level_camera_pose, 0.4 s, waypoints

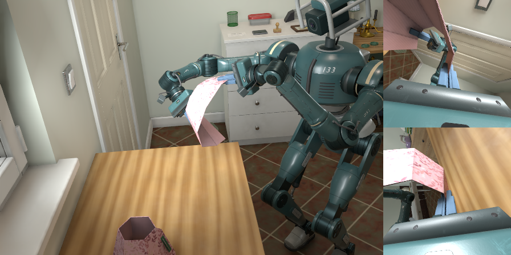R -39 679 1245, 46 58 -67, -69 71 15, 1. L 61 502 1216, -74 30 60, -25 -95 15, 1. Base. Camera 1667, -4 49 87, 100 8 0
R490670561546558433431571515001 L515626554426530560475405515001 B500500500

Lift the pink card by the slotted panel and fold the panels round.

R489669558548552429446581523000 L518630557420525554488404526000
